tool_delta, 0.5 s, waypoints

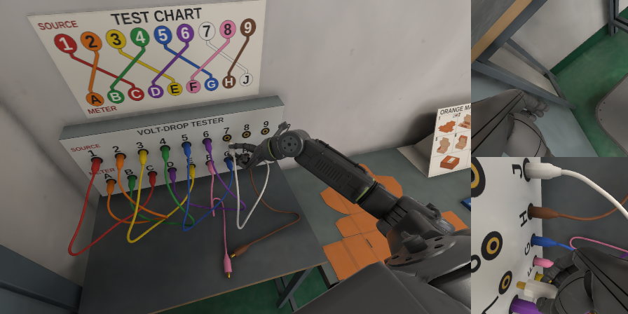R -11 493 488, -92 -1 39, -6 99 -11, 13, tips 12 28 104, 20 54 105, 5 52 105, -8 36 47, -19 35 42. L -233 781 -111, 9 94 -33, 37 -34 -86, 81, tips 13 10 103, 18 -89 104, 3 -90 105, -11 -90 102, -24 -88 86. Base. Head -26 47. Camera 1574, 0 73 68, 100 0 0

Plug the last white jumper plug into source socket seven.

R502498501500498499487t503517493i499490497m500492496r500500500l500500500 L500500500500500500500t500500500 B500500500
